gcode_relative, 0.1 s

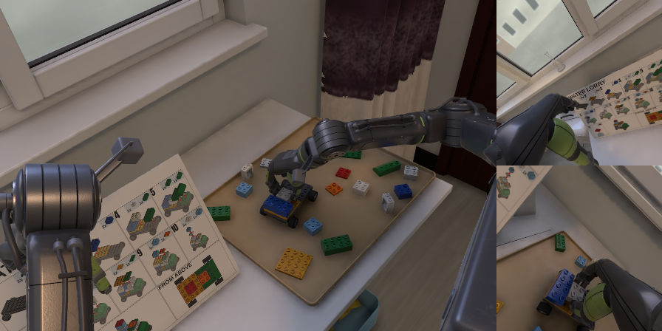R 496 -241 65, 0 0 -100, 100 -2 0, 25, tips 14 27 124, 24 67 126, 5 67 125, -10 43 56, -22 42 51. L 532 249 366, 0 0 -100, -100 0 0, 96, tips 15 12 123, 21 -106 124, 4 -106 125, -13 -107 122, -28 -104 102. Base. Camera 116 385 835, 45 -59 -67, -84 -53 -9

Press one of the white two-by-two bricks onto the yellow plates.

T1 G91 G1 X0.7 Y0.0 Z-0.3 A0.0 B0.0 C-1.6 S10.8
